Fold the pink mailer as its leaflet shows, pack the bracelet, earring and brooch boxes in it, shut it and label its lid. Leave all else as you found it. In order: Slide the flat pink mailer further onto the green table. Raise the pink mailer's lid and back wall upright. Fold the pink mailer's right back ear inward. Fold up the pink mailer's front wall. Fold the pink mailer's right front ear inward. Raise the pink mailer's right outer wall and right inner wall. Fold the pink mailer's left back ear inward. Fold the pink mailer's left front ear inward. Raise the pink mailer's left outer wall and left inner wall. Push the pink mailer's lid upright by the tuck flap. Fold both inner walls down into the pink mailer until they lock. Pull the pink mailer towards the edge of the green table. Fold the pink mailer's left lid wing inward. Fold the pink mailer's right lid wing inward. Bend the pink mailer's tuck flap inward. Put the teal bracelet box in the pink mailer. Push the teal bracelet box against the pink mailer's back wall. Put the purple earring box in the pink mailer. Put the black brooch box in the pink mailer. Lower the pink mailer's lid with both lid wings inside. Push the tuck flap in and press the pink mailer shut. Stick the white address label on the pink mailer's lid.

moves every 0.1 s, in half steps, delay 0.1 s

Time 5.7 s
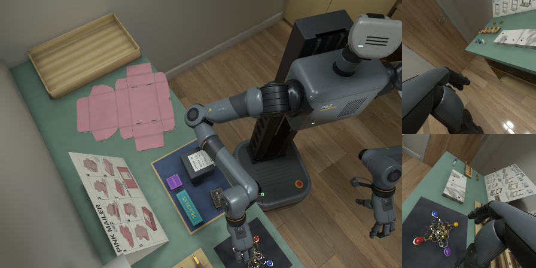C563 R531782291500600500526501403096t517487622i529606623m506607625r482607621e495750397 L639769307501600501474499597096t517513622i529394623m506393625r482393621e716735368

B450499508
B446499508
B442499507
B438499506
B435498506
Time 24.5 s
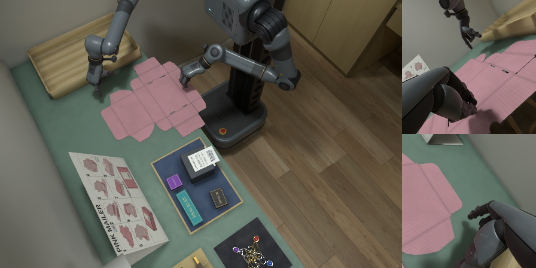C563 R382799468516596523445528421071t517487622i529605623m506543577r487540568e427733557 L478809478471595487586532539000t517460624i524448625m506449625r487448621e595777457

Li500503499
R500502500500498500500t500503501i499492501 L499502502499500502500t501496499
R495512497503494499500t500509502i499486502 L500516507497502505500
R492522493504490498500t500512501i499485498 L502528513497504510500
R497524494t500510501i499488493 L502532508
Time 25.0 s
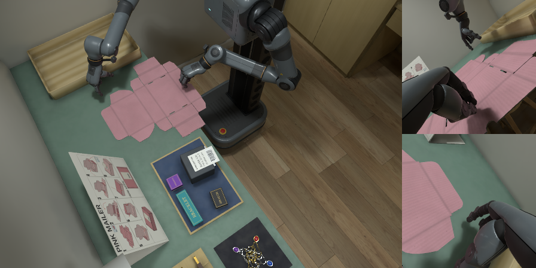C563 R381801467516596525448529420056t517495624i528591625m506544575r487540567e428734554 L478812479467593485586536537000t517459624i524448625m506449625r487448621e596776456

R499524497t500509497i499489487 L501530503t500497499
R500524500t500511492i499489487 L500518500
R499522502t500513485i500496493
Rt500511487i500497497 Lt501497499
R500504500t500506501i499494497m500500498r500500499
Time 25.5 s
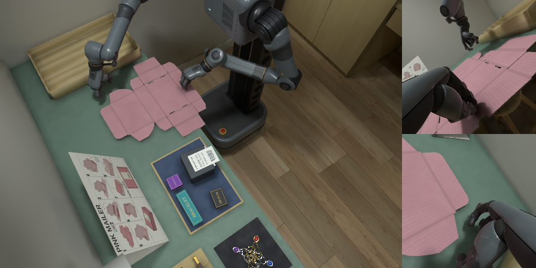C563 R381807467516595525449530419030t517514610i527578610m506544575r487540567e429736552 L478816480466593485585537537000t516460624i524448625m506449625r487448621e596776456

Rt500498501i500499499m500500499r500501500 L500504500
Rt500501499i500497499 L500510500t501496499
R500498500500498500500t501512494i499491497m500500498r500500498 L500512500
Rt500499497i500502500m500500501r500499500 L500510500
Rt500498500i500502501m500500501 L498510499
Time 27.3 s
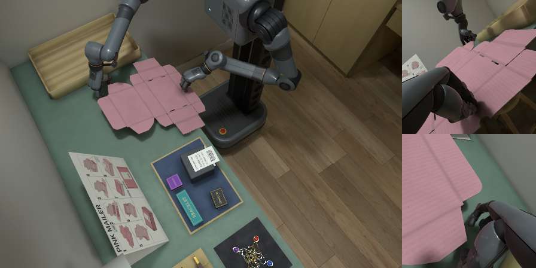C563 R381807467516596525450530419027t517517607i527576609m506544575r487540566e429736552 L477820479466593485585537537000t517459623i524448625m506449625r487448621e595777456

R503500502
R517500510 Lt500497499
R530500520
R536500526
R535500523
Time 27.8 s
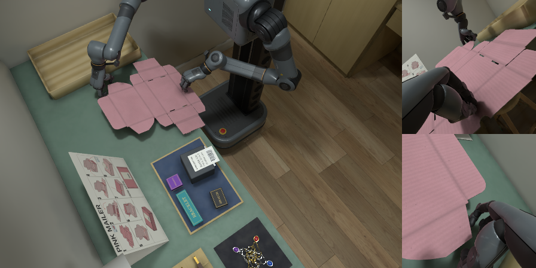C563 R386807470516596525450529419027t517517607i527576609m506544575r487540566e429737559 L477820479466593486585537537000t517459623i524448625m506449625r487448621e595777456

R522500513
hold
Li500502499
hold
L500498500
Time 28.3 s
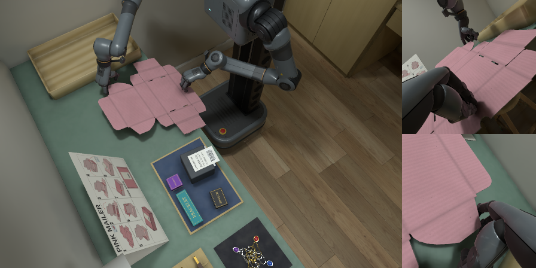C563 R389807472516596525449529419027t517516607i527576609m506544575r487540566e429737562 L478820479466593486585537537000t516459623i524448625m506449625r487448621e595776456

L500482500499500502500t501496499i500503499
L498466499497500505500
L492462498496500507500e498500492
L485468494496500511500
L465476484492500521500
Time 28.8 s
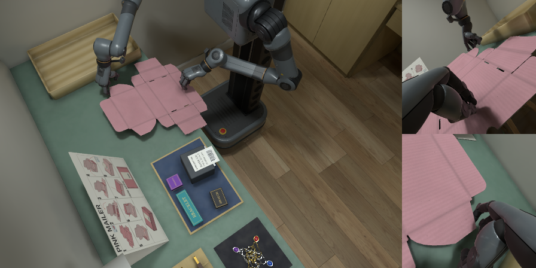C563 R389807472516596525450530419027t517516607i527576609m506544575r487540566e429737561 L476814479462591483584541536000t517459623i524448625m506449625r487448621e595776455

L447484476488500528500
L439488473487500530500
L439492473486500531500
L449506477488502528500
L460522481491502523500
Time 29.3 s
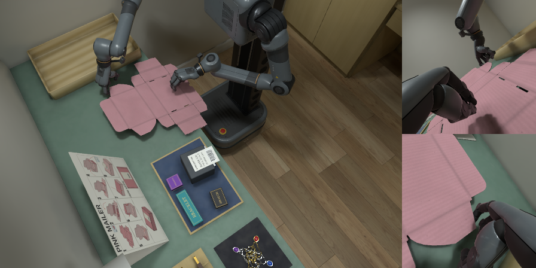C563 R389807472516596525450530419027t517516607i527576609m506544575r487540566e429737562 L461809472440576474569566530000t517459623i524448625m506449625r487448621e584779450

L477532489
L493534496
L500532500500500500500t500497499
L500536500t502485493i499511495m500505497
L500530500t504474485i498520490m500510494
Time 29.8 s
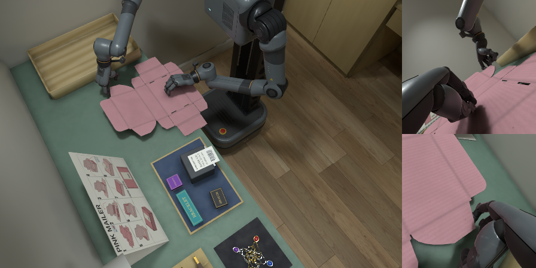C563 R390807472516596525450530419027t517516607i527577610m506544575r487540566e429737561 L457816470433569472563572527000t516454622i524446625m506448625r487448621e580780448

Ri500499499 Lt506470480i498526486m500513492
L498518496t505475484i498526488m500515493r500504500
Lt505479488i498522491m500514495
R500494500i500499499 Lt504484491i498520492m500512495
R510470506 L499520497t504487494i499517493m500510496
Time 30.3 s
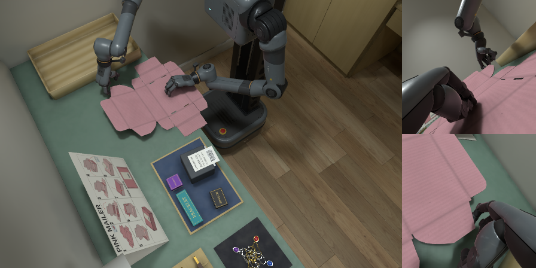C563 R390807472516596525450530419027t517516607i527577609m506544575r487540566e429737562 L457817470433569471563573527000t516451620i524447626m506448625r487452621e579780448

R521442515500498500500 L499522497t503491497i499514495m500509497
R531430523500492500500e492464544 Lt502496499i499512496m500507498
R534432525501484498500e494462545 Lt502501501i499510497m500506498
R537440529501476498500e498468543 Lt502502501i499509497
R540448531499472497500i500498499e501468545
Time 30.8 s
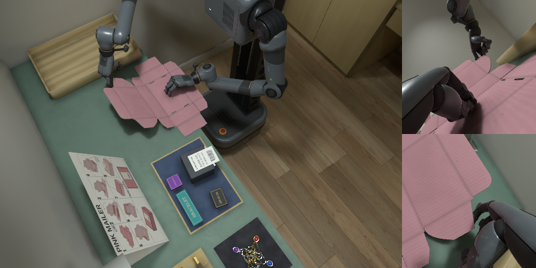C563 R397791478513596526457529415027t517516607i527577609m506544575r487540566e428729573 L457817470433568471563573527000t516451620i524446626m506448626r487452621e579780448

R545456534499470497500 Li499507497m500503498r500496500
R550462537501468498500i500498500 Lt502500501i499508497
R554470539501468498500i500498500 Lt502499500m500504497
R554478539501470498500i500498500 Lt502498499i499509496
R556488540501470498500 Li499510496m500505497
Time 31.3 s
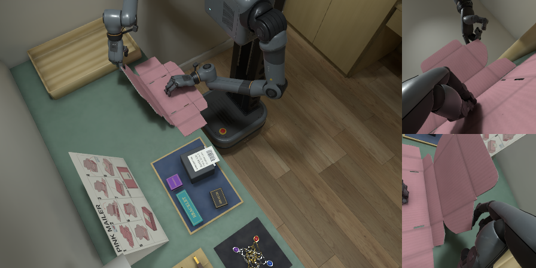C563 R411780488504596528483529406027t517516607i527576609m506544575r487540566e430721587 L457817470433569472563573527000t516451620i524446626m506447625r487449621e579780448

R557496541501468498500 Lt502496499i499511496m500506498
R557504541501468498500 Lt503495499i499511496m500506498
R557512538501470498500i500499500 Lt503494498i499511495m500507497
R557522538502470497500 Lt503495499i499511496m500506497
R549530531501468498500 Lt501503500i500506498m500504498
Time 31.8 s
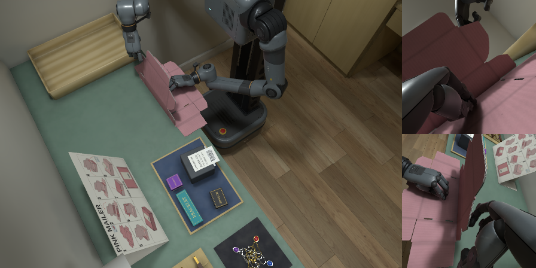C563 R428780500496596529512529405026t517516607i527575609m506544575r487540566e435716597 L457817470433569472563573527000t515451620i524446626m506447626r487448621e579780448

R522544499497468498500 Lt501507501i500503499m500502499
R493560465491466495500 Lt500507501
R478568450490466494500i500501500 L499524497t501501499i499506498m500504498
R479568448491468495500i500502501e482548448 Lt502490495i499512495m500507497
R483564450491470495500 Lt502490494i499512495
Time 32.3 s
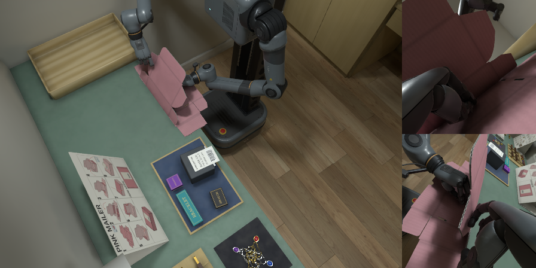C563 R430794495491597520542522412026t517516607i526574608m506544575r487540566e433727590 L456817470433569472563573527000t515452619i524447626m506447625r487448621e579780448

R485560454493474496500i500502501 Lt502490495i499513495m500510497r500502500
R486558464497484498500 Lt502494498i499511496m500509497r500504500
R488552477498492499500 Lt502499500i499508497m500507498
R493534489i500503501 Lt502503502i500505498m500505498
hold
